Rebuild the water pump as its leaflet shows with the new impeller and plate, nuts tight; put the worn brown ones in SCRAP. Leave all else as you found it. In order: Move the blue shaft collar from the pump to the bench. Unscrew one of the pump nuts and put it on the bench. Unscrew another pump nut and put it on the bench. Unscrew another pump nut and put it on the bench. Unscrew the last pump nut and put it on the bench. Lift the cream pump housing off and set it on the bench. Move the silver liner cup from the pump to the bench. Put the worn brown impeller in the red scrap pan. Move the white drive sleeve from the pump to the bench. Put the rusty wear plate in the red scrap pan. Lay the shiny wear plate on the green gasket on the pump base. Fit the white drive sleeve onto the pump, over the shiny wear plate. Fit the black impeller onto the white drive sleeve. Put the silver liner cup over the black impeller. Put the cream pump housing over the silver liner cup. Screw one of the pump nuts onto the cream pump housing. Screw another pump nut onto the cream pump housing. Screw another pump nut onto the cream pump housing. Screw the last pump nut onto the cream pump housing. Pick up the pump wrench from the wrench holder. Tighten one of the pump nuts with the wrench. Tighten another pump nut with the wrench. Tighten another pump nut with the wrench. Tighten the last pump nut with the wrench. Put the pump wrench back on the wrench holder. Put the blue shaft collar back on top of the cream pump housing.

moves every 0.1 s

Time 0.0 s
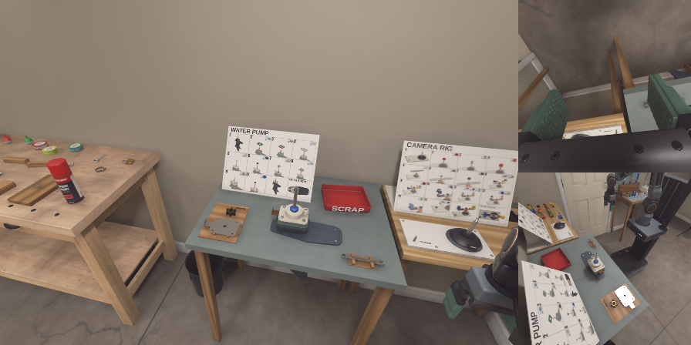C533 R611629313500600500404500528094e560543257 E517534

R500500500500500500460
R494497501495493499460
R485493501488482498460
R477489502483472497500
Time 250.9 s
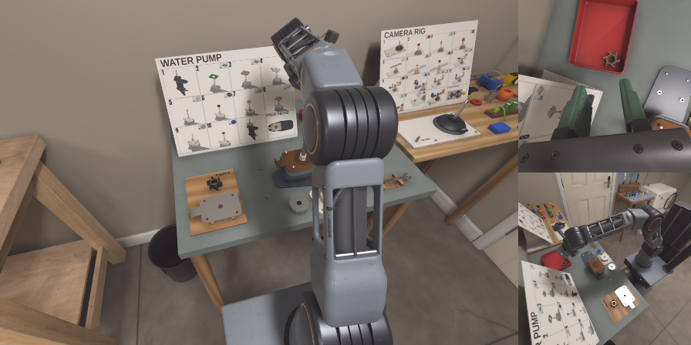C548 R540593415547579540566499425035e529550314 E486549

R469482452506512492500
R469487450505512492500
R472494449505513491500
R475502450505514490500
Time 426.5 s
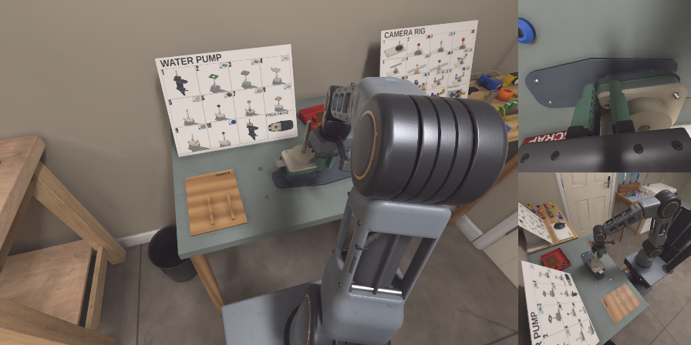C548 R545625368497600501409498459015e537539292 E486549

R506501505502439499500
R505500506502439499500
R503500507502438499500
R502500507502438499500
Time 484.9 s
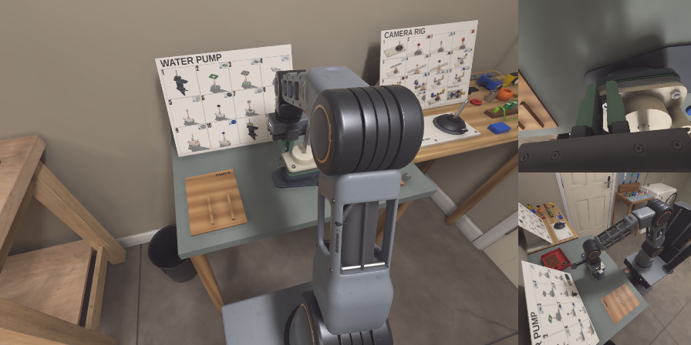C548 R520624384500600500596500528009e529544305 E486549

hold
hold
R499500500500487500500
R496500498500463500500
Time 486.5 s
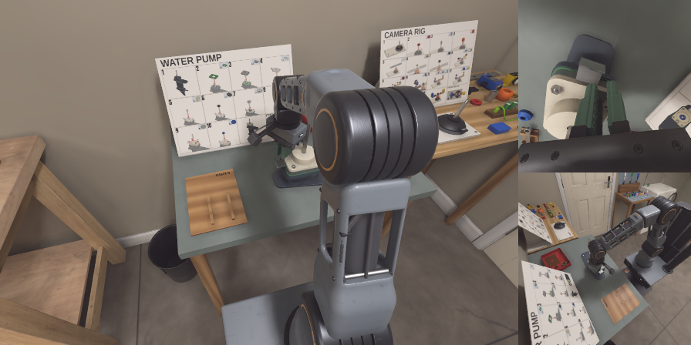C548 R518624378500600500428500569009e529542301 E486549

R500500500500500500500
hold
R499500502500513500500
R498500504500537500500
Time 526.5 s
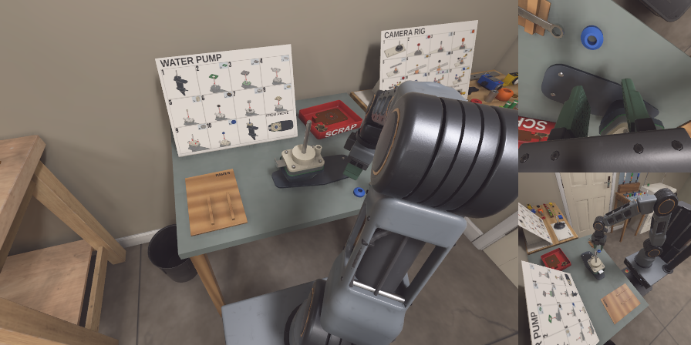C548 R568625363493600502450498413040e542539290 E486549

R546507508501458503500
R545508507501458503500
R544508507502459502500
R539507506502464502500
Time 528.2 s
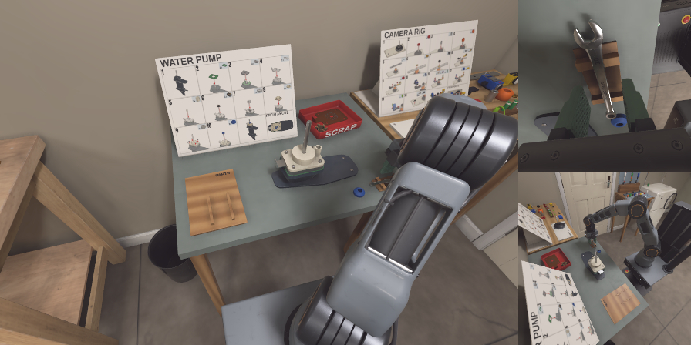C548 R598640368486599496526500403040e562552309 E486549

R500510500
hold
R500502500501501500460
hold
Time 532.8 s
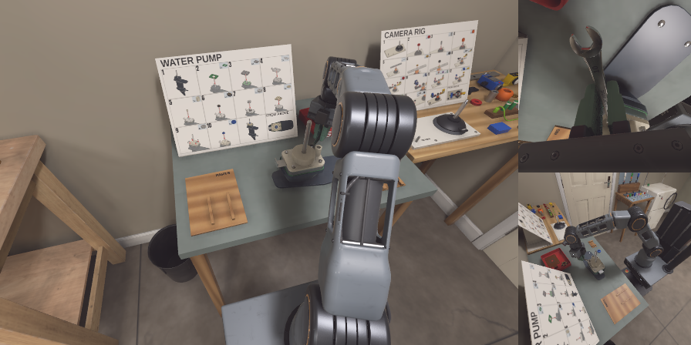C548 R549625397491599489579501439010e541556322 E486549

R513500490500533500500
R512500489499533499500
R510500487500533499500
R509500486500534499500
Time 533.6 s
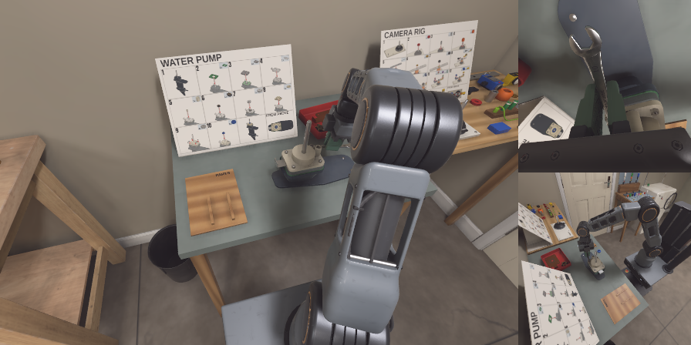C548 R554625385486599501498501400010e543547309 E486549

R499500483499535500500
R497500484500535501500
R495500484500534501500
R494499486499532501500
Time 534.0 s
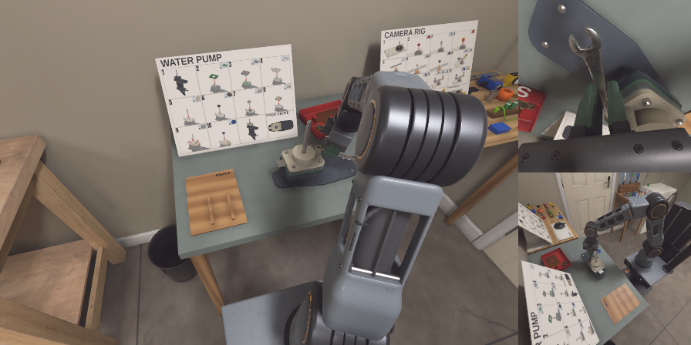C548 R553625379489599508453501412010e541542301 E486549

R495499491499522501500
hold
hold
hold
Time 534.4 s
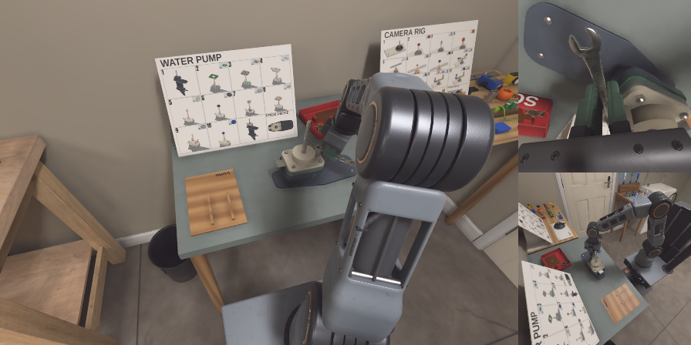C548 R552625377489599508443501418010e540541298 E486549

R502499502500495501500
R504499505500489501500
R504496505500490500500
R503493504500493499500
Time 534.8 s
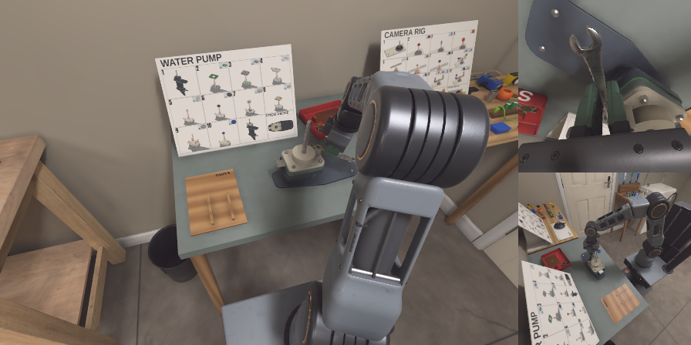C548 R553624379488599506453500412010e541542300 E486549

R504492510499480496500
R505494519498463493500
R503496524499453492500
R500496524500452491500
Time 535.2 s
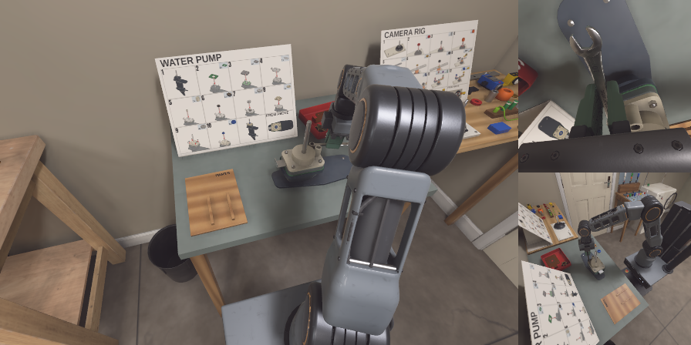C548 R554622386495600500504500400010e541545307 E486549

R496495522502452491500
R492496521503456492500
R494497513502472495500
R497500504501489498500
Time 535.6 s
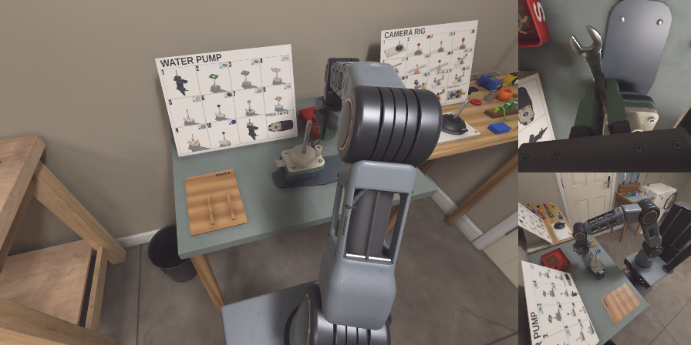C548 R552620393505600503552500415010e540548311 E486549

R499503500
R500504499
R501503500
R502502501
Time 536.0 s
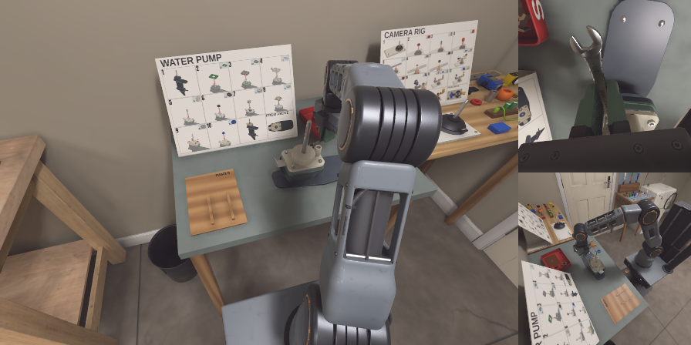C548 R552622393504600503553500415010e539548312 E486549

R502501502500500501500
R503502502499500502500
R503504502497501506500
R503506502495501509500
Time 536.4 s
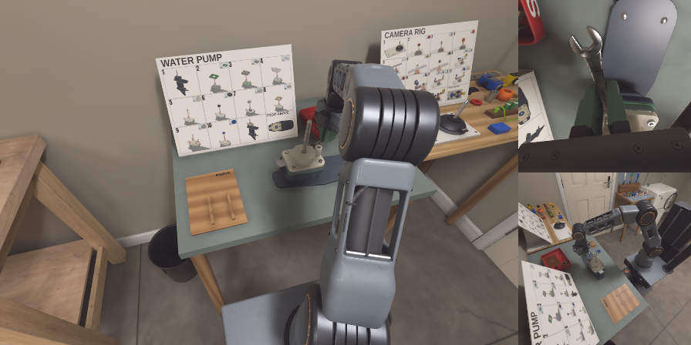C548 R553623393497600499553500415010e541549314 E486549

R502507502494501509500
R500506501496500507500
R500504501498500504500
hold
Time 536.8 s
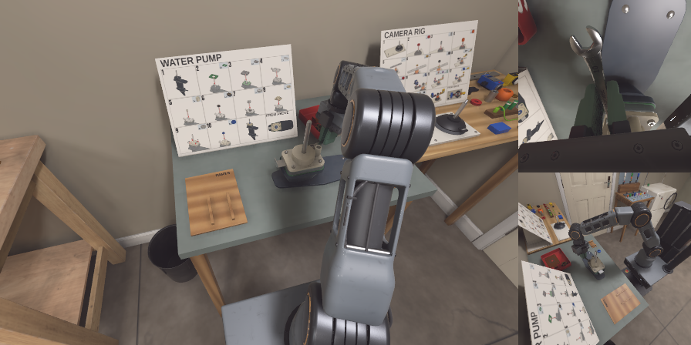C548 R552625393488599492553500415010e543553318 E486549

hold
hold
R504500495500514499500
R506500489500527499500
R506500485501533500500
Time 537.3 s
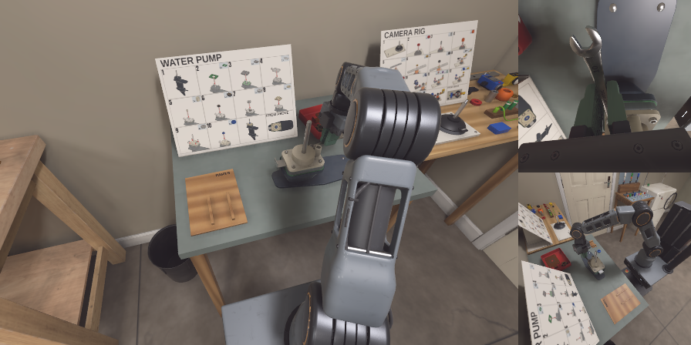C548 R553625391487599495538500408010e543551315 E486549

R505500484500535500500
R503500482499537500500
R501500482499536500500
R498500482499536501500
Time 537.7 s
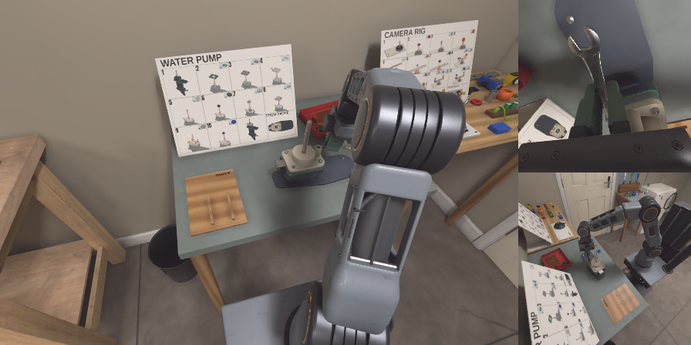C548 R554625385487599502494501400010e543546307 E486549

R496500482499537501500
R494499482498537501500
R493499484498535501500
R494499489499524501500
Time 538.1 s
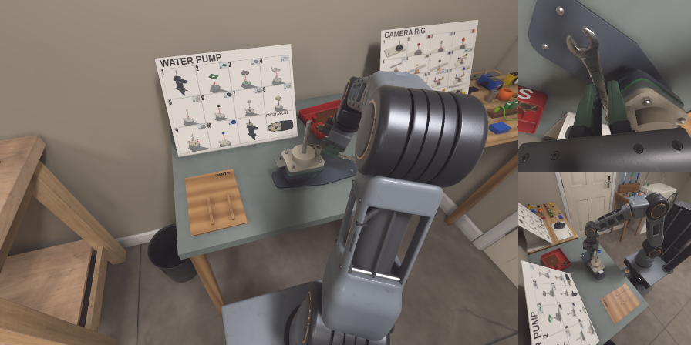C548 R553625379489599508450501413011e541542299 E486549

R496499494499513501500
R498499496
hold
R499500497499503501500
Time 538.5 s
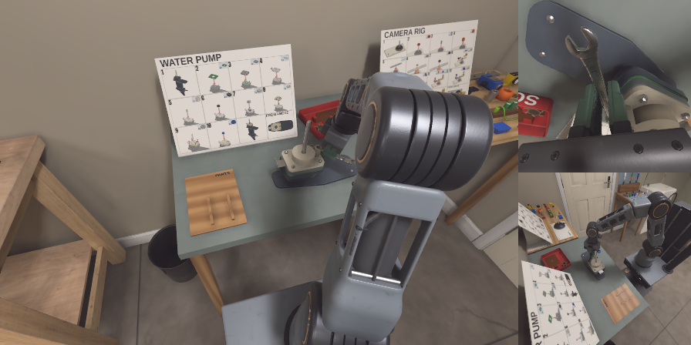C548 R552625378490599508444501417011e540541298 E486549

R501500501499494501500
R503499505499486501500
R503496506500489501500
R502494504500493500500
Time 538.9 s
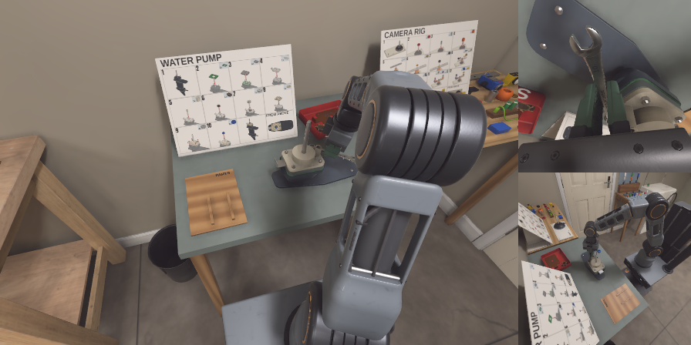C548 R553625379487599505457499410010e541543301 E486549

R503492510500481496500
R505494519499464493500
R503496523499454491500
R499496524500452491500
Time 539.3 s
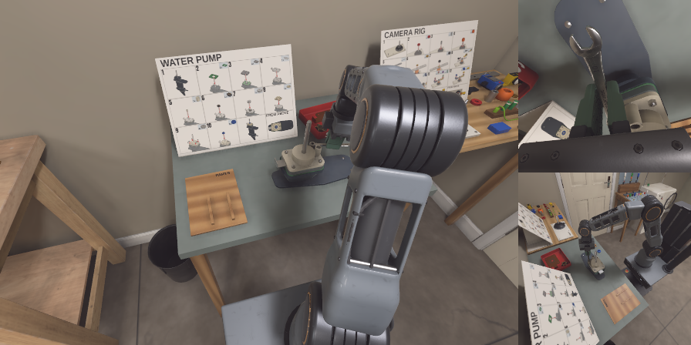C548 R554622386494600500500500400010e541546307 E486549

R494495523502452491500
R492496520503455492500
R493498512503471495500
R497500504
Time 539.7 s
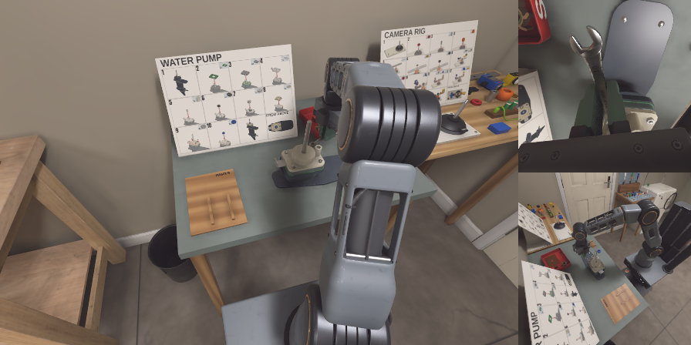C548 R552620394504600503556500417010e539548312 E486549

R499502500
R500504500
R501503500
R502503501
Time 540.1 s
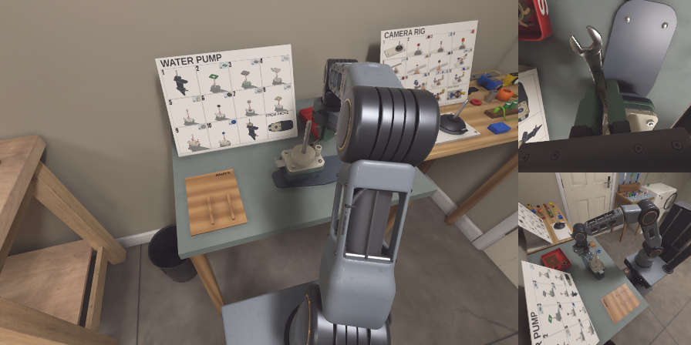C548 R552621394504600503557500418010e539548312 E486549

R502502502500500500500
R503502503499500502500
R503505503497501506500
R503507502495501509500
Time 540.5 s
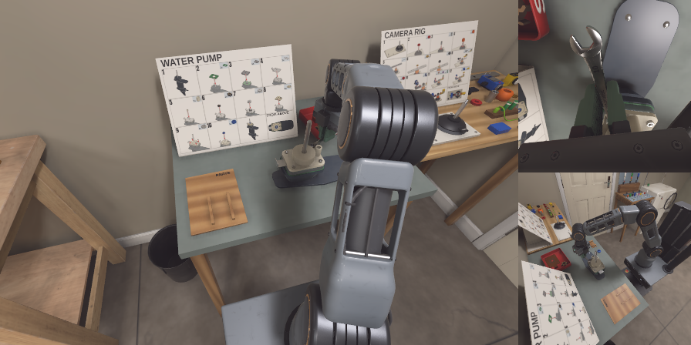C548 R552622394499600499557500418010e541550314 E486549

R502508502494501509500
R501507501495501507500
hold
hold
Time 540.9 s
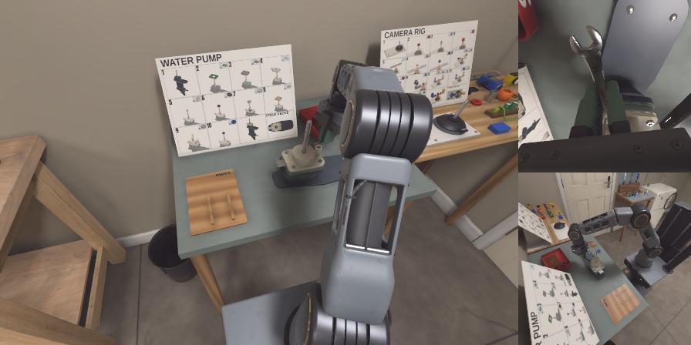C548 R552625394488599492557500418010e543553318 E486549

hold
R503500497500511500500
R506500492500521500500
R506500490501526500500
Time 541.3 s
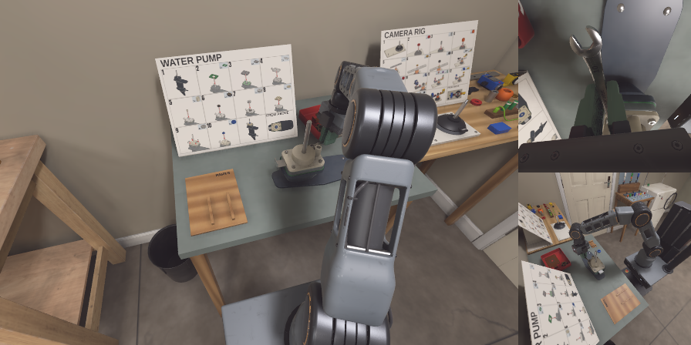C548 R553625392487599494547501412010e543552316 E486549

R506500488499527500500
R506500485499530500500
R505500484498529500500
R504500487498521500500
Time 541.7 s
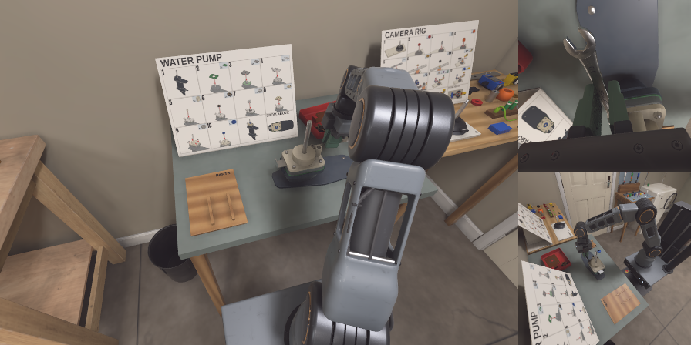C548 R554625388486599499516502401012e544548311 E486549

R503500492
hold
hold
R501500501499493500500
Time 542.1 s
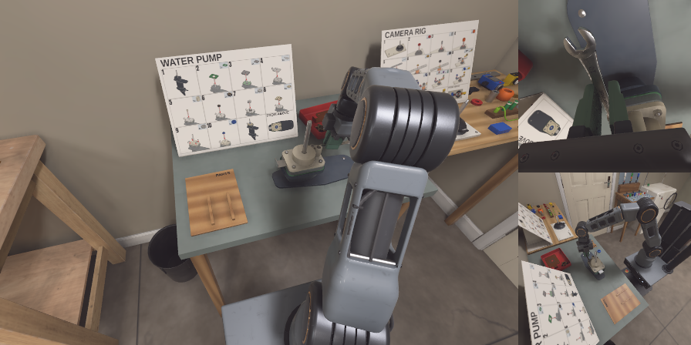C549 R554625388486599500510501401012e543548310 E486549

R500500506499484500500
R500500507499488500500
hold
hold
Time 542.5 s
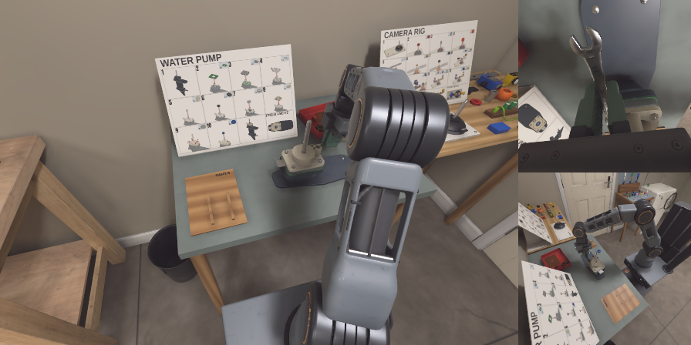C548 R554625390486599496527500404010e544550313 E486549

hold
R501495501
R502489501500500499500
R503483503501497499500
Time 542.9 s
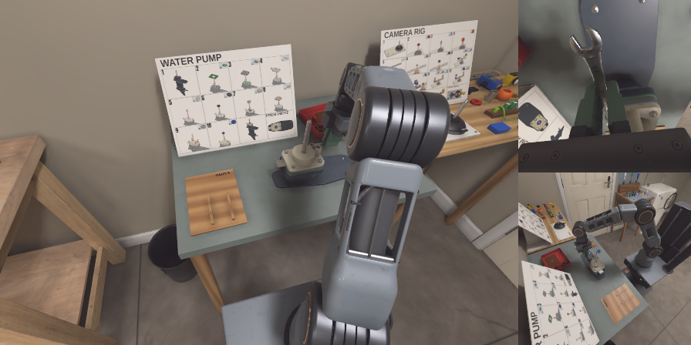C548 R554623390487599496527500404010e543549313 E486549

R504481504501493499500
R502480501502483497500
R500480498503472495500
R497485493504465494500
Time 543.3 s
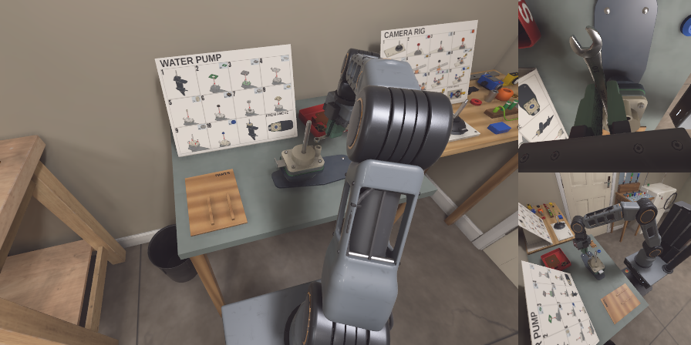C548 R555615390492600496549501413010e542548311 E486549

R495493490505463493500
R492502487506464494500
R490508486505467495500
R490514490504476497500
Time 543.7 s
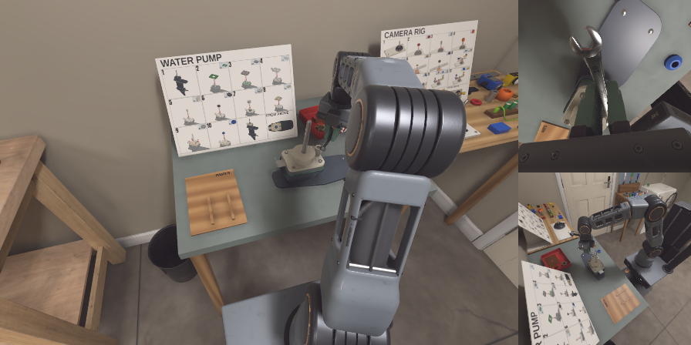C548 R552615385501600502586500449010e539543304 E486549

R491517496502486498500
R495514499
R498509500500499500500
R500505500
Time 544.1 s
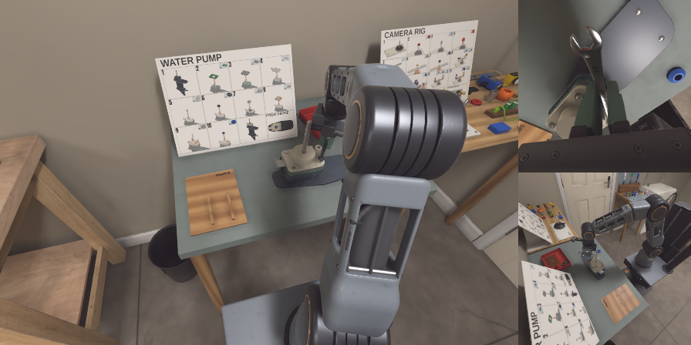C548 R550621384502600504592500460010e538543303 E486549

R501504500
R501503501
R501502502
R501501503
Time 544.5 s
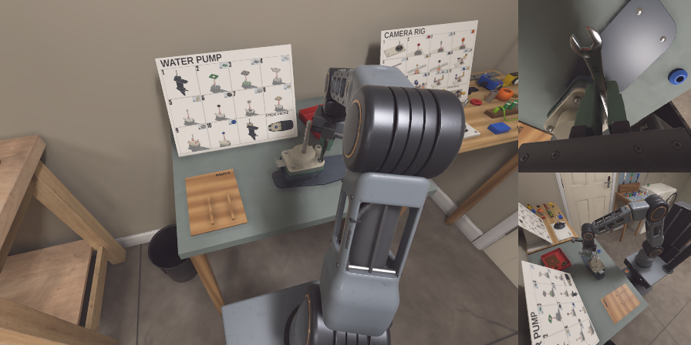C548 R550622384502600504592500460010e538544304 E486549

R501502503499500501500
R501504504495500503500
R501507503491500504500
R501507502490500504500
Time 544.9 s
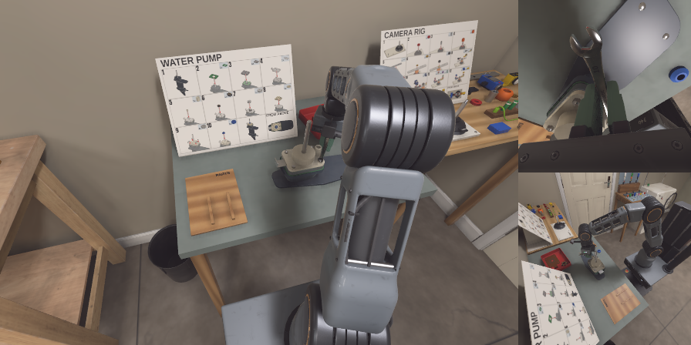C548 R550623384498600495592500460010e540546309 E486549

R501506501492500504500
R500504501
hold
hold
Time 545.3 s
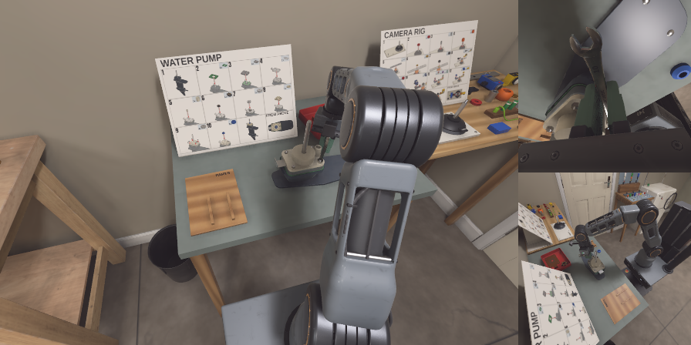C548 R550625384494599487592500460010e540548312 E486549

hold
R506501497500514500500
R512501494500527500500
R514500491500532500500
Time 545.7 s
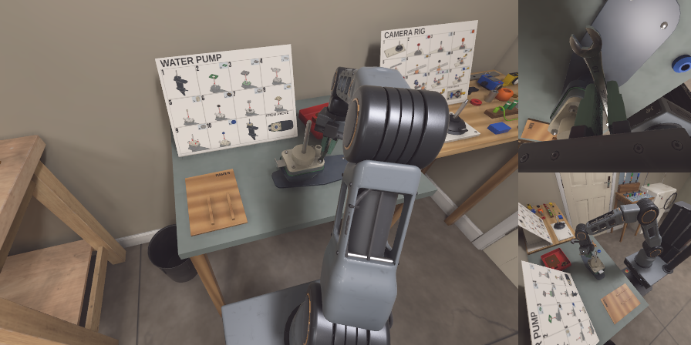C548 R552625383491599488583501444010e542548311 E486549

R513500490500532499500
R511500488500533499500
R510500487500533499500
R508500486499533500500
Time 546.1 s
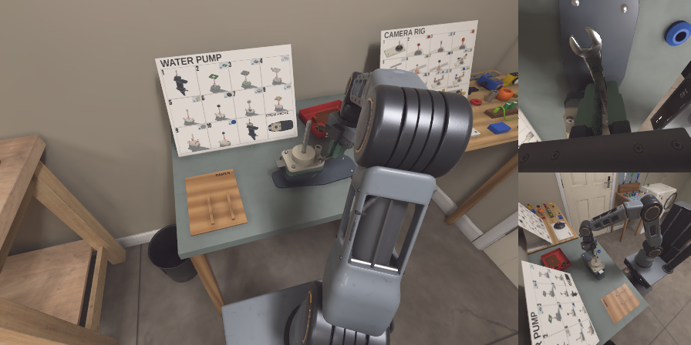C548 R556625378488599494549501413010e543545306 E486549

R507500485499533500500
R505500485499533500500
R503500484499533500500
R501500484499533500500
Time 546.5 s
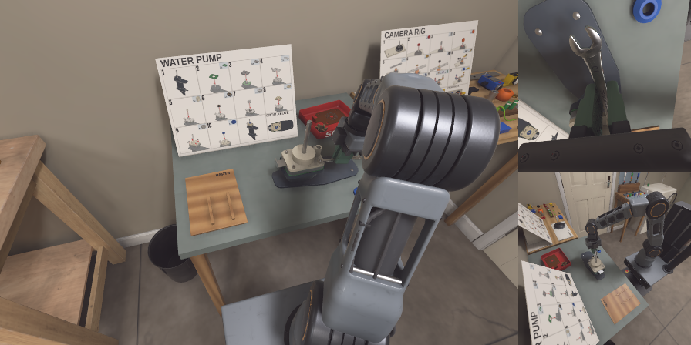C548 R558625372486599500505500400010e543542299 E486549

R499500483500533500500
R497500483500534501500
R495500484499534501500
R493500485499534501500
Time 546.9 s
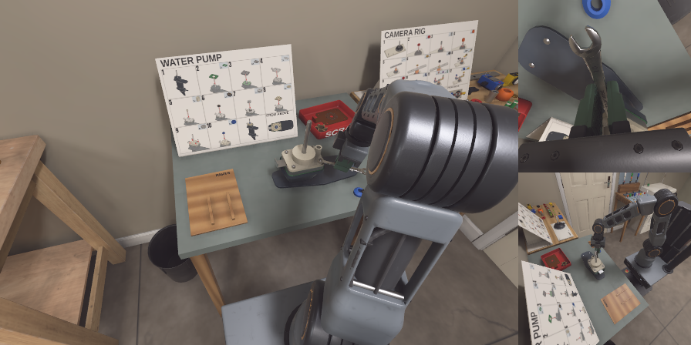C548 R557625365488599507460501408010e541539290 E486549

R491500485499534501500
R489499486499535501500
R488499487499535501500
R486499489499535501500
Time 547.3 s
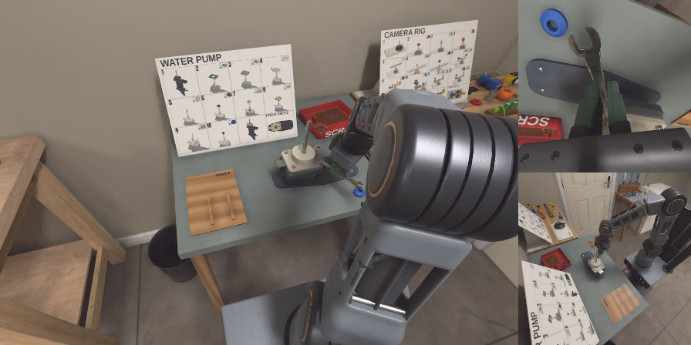C548 R553625360492599511424501435010e537537283 E486549

R485499491500535502500
R484499493500535502500
R483499494500536501500
R481499496500536501500
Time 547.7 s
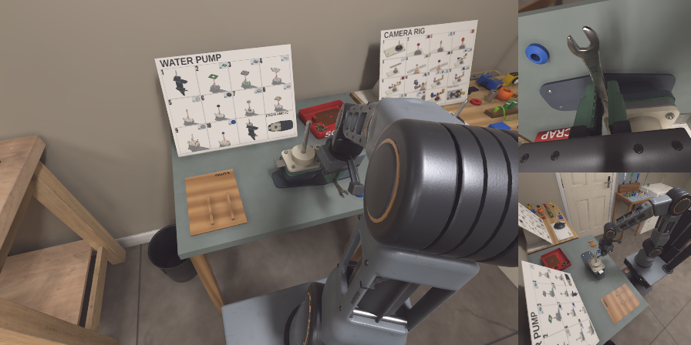C548 R548625357498599514403501476011e535536277 E486549

R480499498500536502500
R480499501500536502500
R481499502500534501500
R486499502500523501500
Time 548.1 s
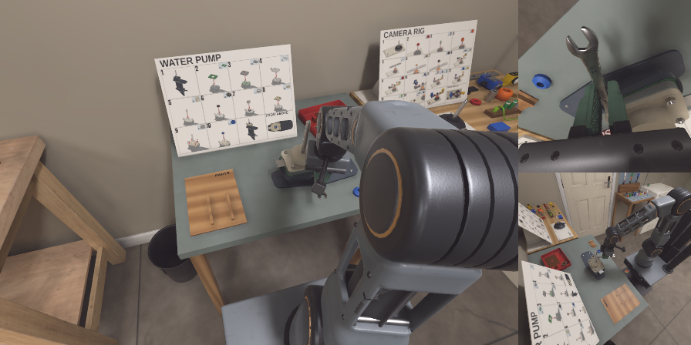C548 R541625357504599513402501521011e534536276 E486549

R492499502
hold
hold
hold
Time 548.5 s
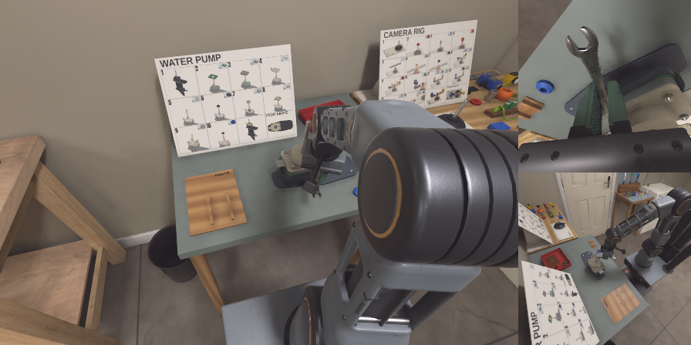C548 R540625357505599513404501527011e534536277 E486549

R500499500500495501500
R505499499500486501500
R505499499500488501500
hold
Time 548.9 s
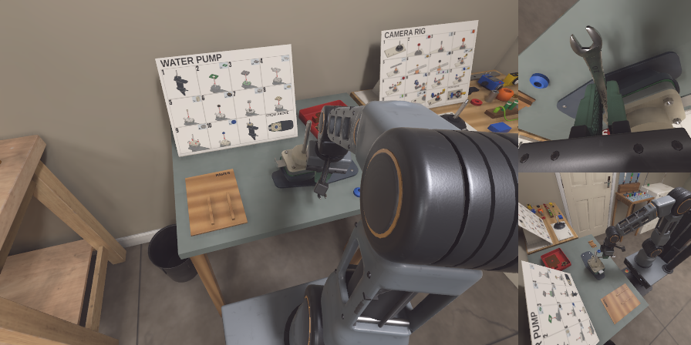C548 R542625357502599514401500513010e534536276 E486549

hold
R500500500
R500499500
R500495500
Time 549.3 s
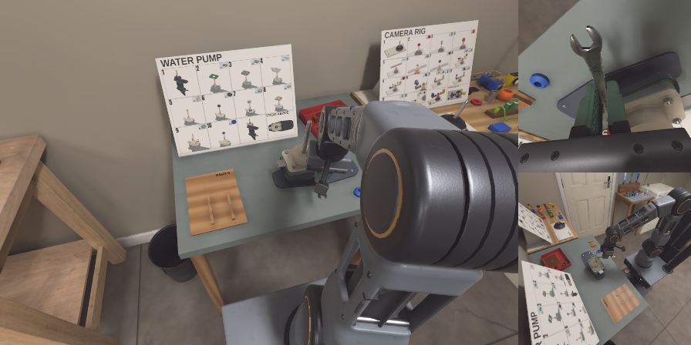C548 R542625357502599514401500514010e534536276 E486549

R501489500500499500500
R503485499500496500500
R505483498499492500500
R503484498497481499500
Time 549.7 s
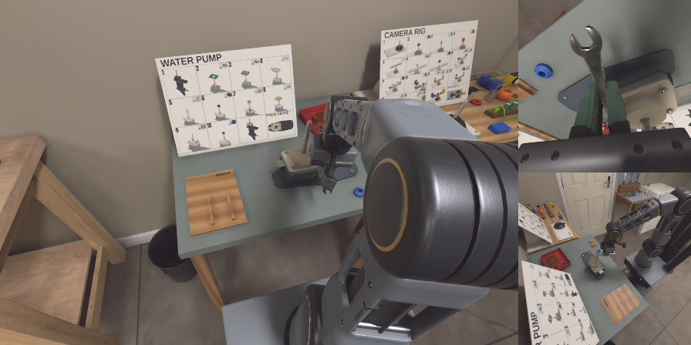C548 R543619356501599513400500505010e534536273 E486549

R499487500495470499500
R495491501494464498500
R493495502494462498500
R490498503495460497500
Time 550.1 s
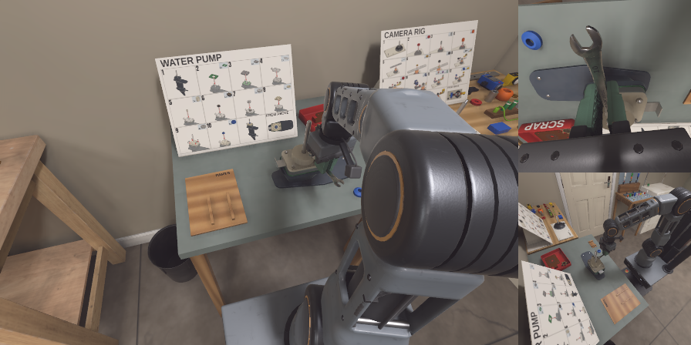C548 R541615357499600504411501454010e534536275 E486549

R489500504495460496500
R490501504495462496500
R491503504496466497500
R495509504497475498500
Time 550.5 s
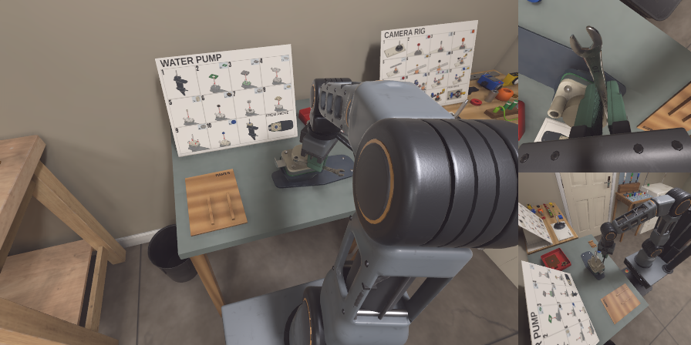C548 R537616358503600498446500416010e534536280 E486549

R499514505498485498500
R501513504
R500508501500498500500
R500505499
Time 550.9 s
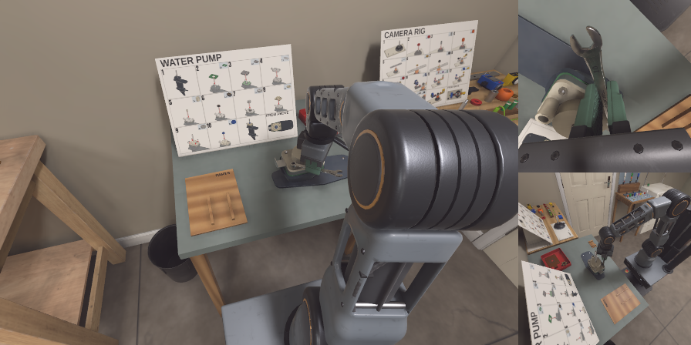C548 R537621359505600498455500411010e534537284 E486549

R500504500
R501503500
R502501499
R502501499500500500500
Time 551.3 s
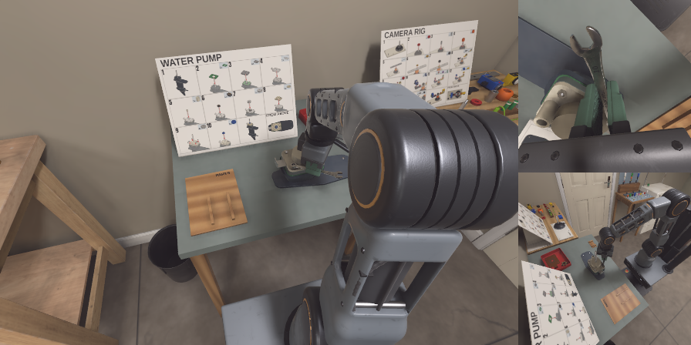C548 R538622359504600498454500411010e534537284 E486549

R503502499501500502500
R503504499503500506500
R503506499505501509500
R502507499505501509500
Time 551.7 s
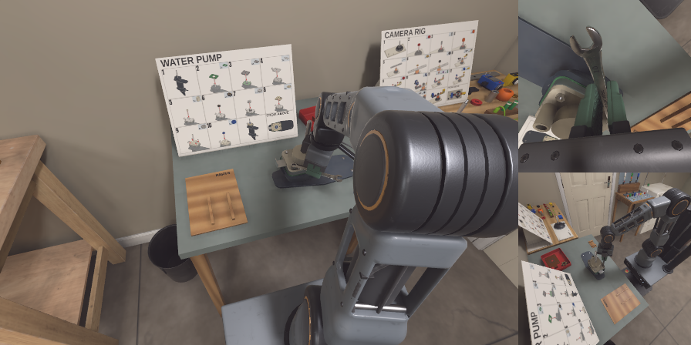C548 R538624359493600503454500411010e535537283 E486549

R501506500504500508500
R500504500502500505500
hold
hold
hold
